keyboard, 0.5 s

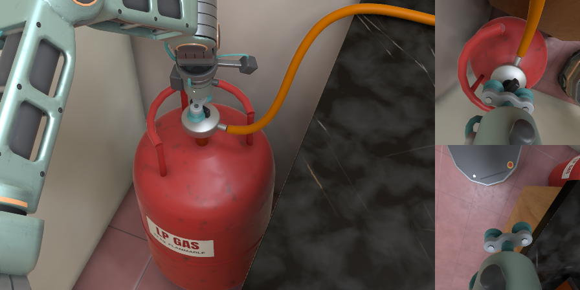R 97 654 115, 0 100 0, -26 0 96, 40. L -46 918 698, 1 100 1, -25 1 -97, 40. Camera 1526, -1 83 56, 100 2 0

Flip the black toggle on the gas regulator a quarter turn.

L> q15
